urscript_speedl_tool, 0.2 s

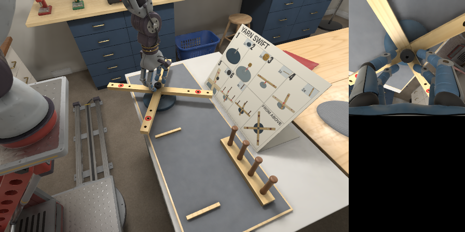R -100 509 637, 1 100 0, -60 0 -80, 42, tips 19 -29 147, 18 29 147, -18 22 145, -18 -26 146. Base. Camera 608, -3 75 66, 100 4 0

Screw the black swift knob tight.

speedl(in_tool([-0.007, -0.001, -0.003, 0.00, 0.00, 0.00]), a=5)
rq_move(170)
set_thumb([0.000, 0.000, 0.000])
set_index([0.000, 0.000, 0.000])
set_middle([0.000, 0.014, 0.005])
set_ring([0.000, -0.007, 0.003])
set_base([0.000, 0.000, 0.00])
